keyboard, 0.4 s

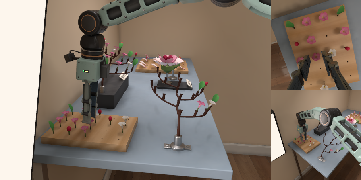R -142 323 734, -9 100 3, 17 -1 99, 36. Base. Camera 401, 0 31 95, 100 -1 0

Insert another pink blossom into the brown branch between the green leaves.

> f17
